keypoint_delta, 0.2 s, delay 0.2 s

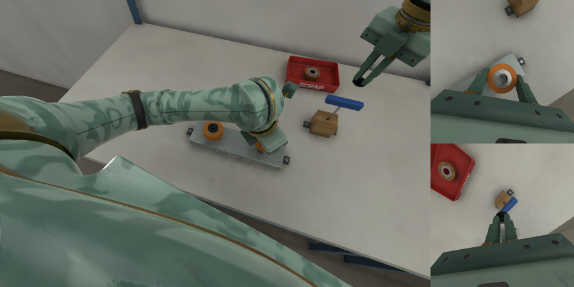R 344 303 336, 0 100 0, 57 0 -82, 11. L 136 423 237, 35 92 19, 47 0 -88, 57. Base. Camera 1348, 0 88 47, 100 0 0

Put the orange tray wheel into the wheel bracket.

R500500500506500491494500509 L500504500495500509505500491 B500500500
